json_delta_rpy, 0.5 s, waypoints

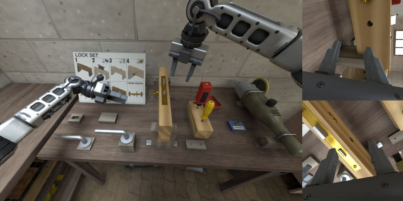R 514 -97 1103, 9 7 -99, -44 -89 -10, 51. L 502 142 978, 2 -92 -39, -40 -36 84, 39. Base. Head 2 44. Camera 122 3 1342, 72 2 -69, 3 -100 0

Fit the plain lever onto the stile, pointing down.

{"right": {"position": {"x": -15.1, "y": 103.1, "z": 15.7}, "rotation": {"roll": 5.8, "pitch": 14.1, "yaw": -17.5}}, "left": {"position": {"x": -37.5, "y": 68.0, "z": 6.5}, "rotation": {"roll": 19.0, "pitch": -11.8, "yaw": -14.5}, "grip": 0.39}, "base": {"forward": 0.2, "left": -0.1, "turn_left": 0.0}}
